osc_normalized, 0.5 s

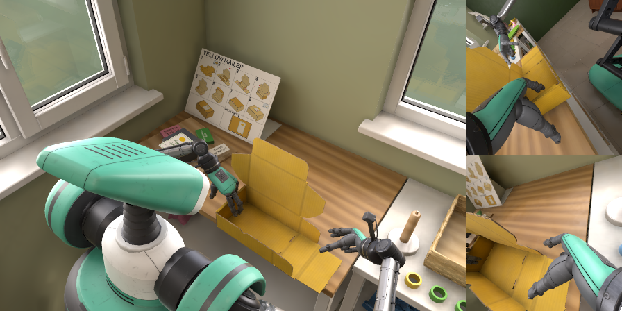R 519 -217 880, -34 77 -54, 92 14 -38, 96, tips 15 -13 123, 24 103 125, 6 107 125, -10 40 66, -22 39 60. L 448 144 857, 2 -2 -100, 2 100 -2, 96, tips 15 12 123, 23 -104 125, 6 -106 125, -10 -40 66, -21 -39 60. Base. Camera -213 -441 1886, 57 47 -67, 63 -78 -1

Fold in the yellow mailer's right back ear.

[0.000, 0.000, 0.000, 0.000, 0.000, 0.000, -1.00, 0.000, 0.000, 0.000, 0.000, 0.000, 0.000, 0.000, 0.000, 0.000, 0.000, 0.000, 0.000, 0.000, 0.000, 0.000, 0.024, -0.392, 0.349, 0.000, 0.000, 0.000, -1.00, 0.000, 0.000, 0.000, 0.000, 0.000, 0.000, 0.000, 0.000, 0.000, 0.001, 0.002, -0.007, 0.000, 0.000, 0.000, 0.000, 0.000, 0.000]
